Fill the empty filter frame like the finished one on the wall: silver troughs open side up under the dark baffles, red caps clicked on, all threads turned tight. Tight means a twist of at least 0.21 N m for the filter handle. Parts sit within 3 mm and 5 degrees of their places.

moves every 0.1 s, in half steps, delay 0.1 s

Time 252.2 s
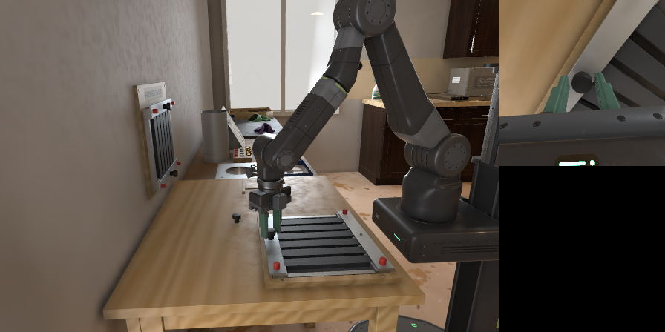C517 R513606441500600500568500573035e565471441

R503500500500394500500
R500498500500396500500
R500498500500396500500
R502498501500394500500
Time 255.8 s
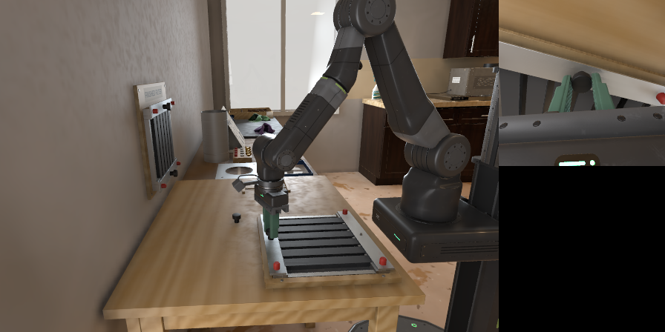C517 R513606441500600501469499595027e565471441

R502500501499612502500
R504500501500600500500
R503500500500578500500
R503500500500550500500
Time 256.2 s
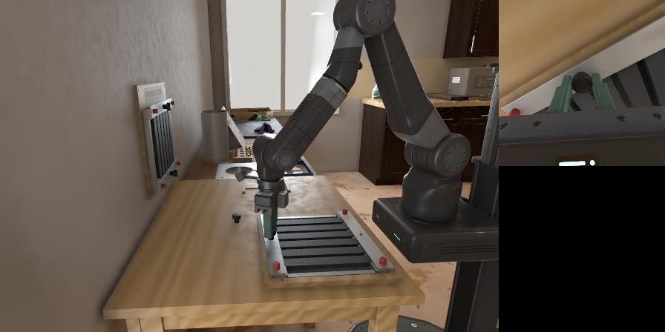C517 R513606441500600501546500589027e565471441

R503500500500522500500
hold
hold
R502498501500502500512
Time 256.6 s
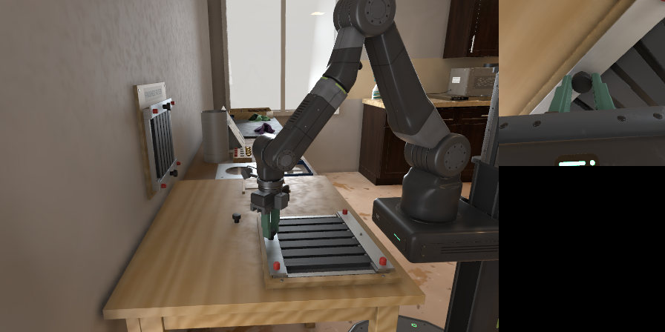C517 R513606441500600501564499577026e565471441

R502496501500500500500
hold
hold
hold
hold
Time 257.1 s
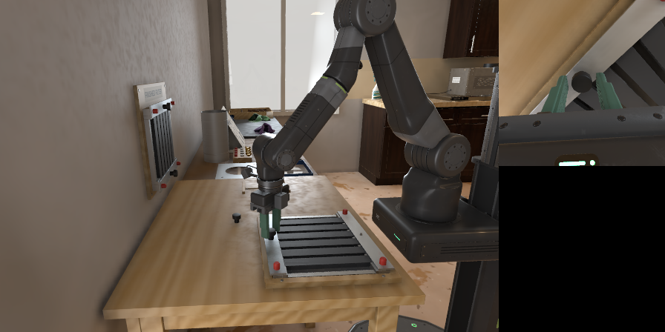C517 R513606441500600501564499577038e565471441

R503500500500498500500
hold
hold
R502498501
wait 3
R502500501
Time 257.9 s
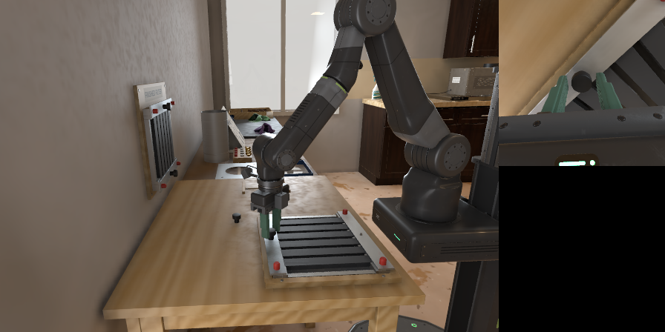C517 R513606441500600501563499577038e565471441

R502502501
hold
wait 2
R500488500
R502476501
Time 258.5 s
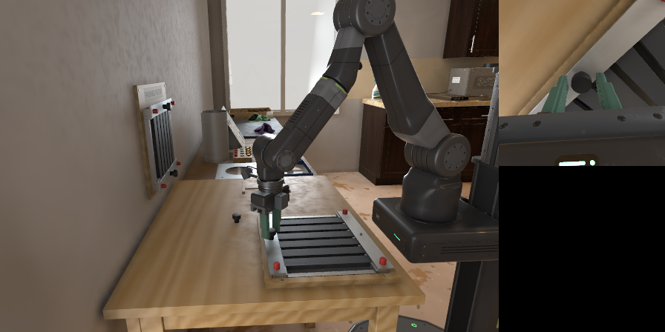C517 R513607441500600501563499577038e565471441

R500468503500496500500
R498468506500488500500
R493480515500476500500
R487496525500464500503
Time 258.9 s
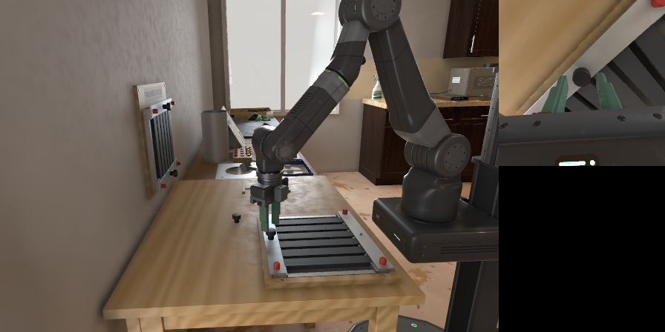C517 R512601442500600501560499580038e569468443

R479504535500452500500
R474506541500440500500
R472506547500432500500
R470506548500428500500
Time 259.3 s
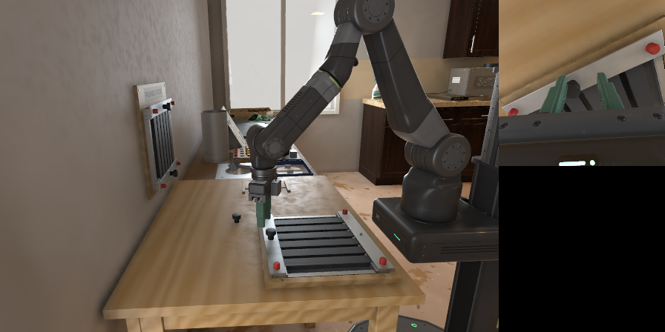C517 R508601449500600501528499596041e565470446

R470506548500428500500
R472508547500428500500
R472506547500428500500
R469506547500428500500
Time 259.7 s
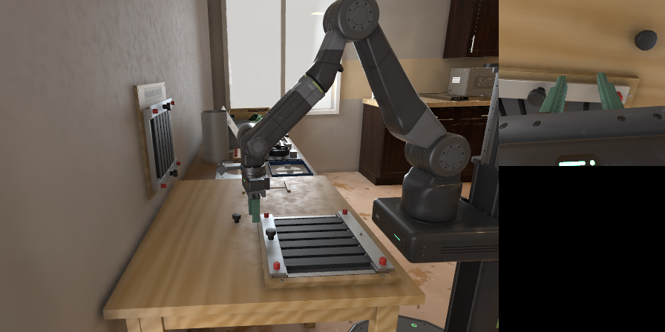C517 R501603459500600500473500596041e560473452

R469506547502428501500
R472508547502430501500
R472506547500430500500
R471506544500432500500
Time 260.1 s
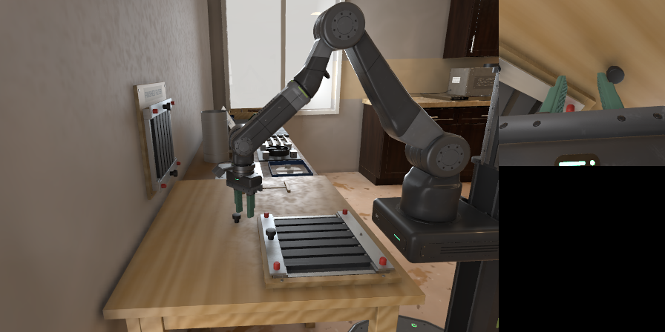C517 R494604470500600500427500568041e555477457

R477506538500442500500
R482504532500452500500
R488502521502468501500
R493500512502482501500
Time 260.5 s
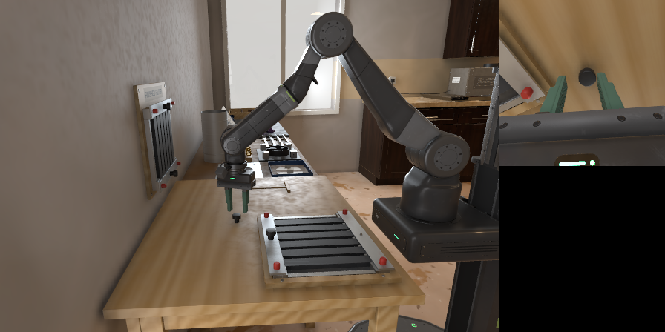C517 R488606478501600500404501529041e551481462

R499498504500492500500
R502498501
hold
hold
R503512500
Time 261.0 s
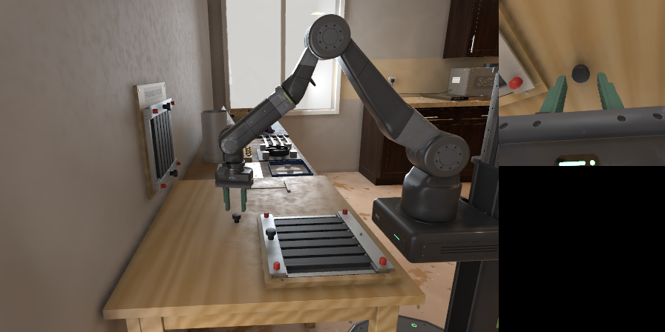C517 R487606480500600500402500521041e550482463

R503526500
R503532500
R503528500
R503516500
